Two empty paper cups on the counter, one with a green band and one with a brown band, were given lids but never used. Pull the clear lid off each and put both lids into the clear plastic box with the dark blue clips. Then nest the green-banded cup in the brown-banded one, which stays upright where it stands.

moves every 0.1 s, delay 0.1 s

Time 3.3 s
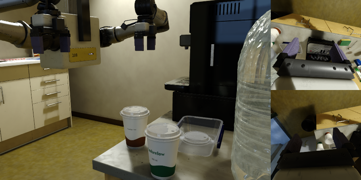C512 R434508439500600500551500586094e354480437 L510510511500600500551500586094e532475589

hold
R502501501501501500500
R504502502503503500500 L501500499
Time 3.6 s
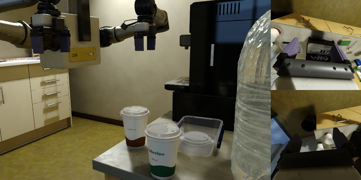C512 R434508439500600500551500586094e354480437 L510510511500600500551500586094e532475589

R508503504506505500500 L502501497500499500500
R513505506510508500500e509496497 L502501495500498500500
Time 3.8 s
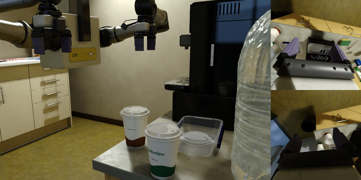C512 R435509440500600503554497584094e355479437 L511510511500600500551500586094e532475589

R517507507512511499500e513497496 L503501492500497500500
R519508508513512499500e513497496 L504501491500496500500
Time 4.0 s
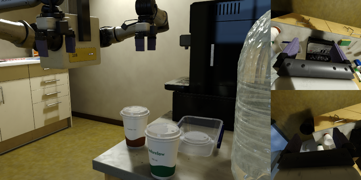C512 R438510441501599511559490580094e357478436 L511510509500600500549500587094e532475588

R520507508514512499500e514498496 L505502489500496500500
R519507508514512500500e513500496 L506503487500495500500
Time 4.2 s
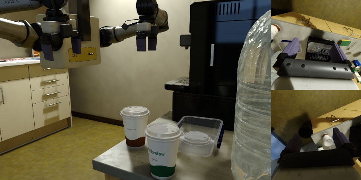C512 R443512443502598521566482573094e360477436 L512510507500600500546500589094e531475586

R519507508514512500500 L507502485500494500500
R520507508514512499500 L508502484500494500500
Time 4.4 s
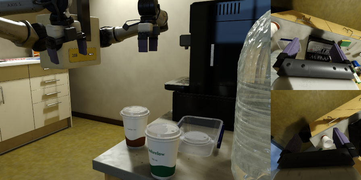C512 R447513445504595531573475564094e363477435 L514511504500600500543500591094e530475584

R520507508513511499500 L509503483500494500500
R520507508513512499500 L508504482500493500500
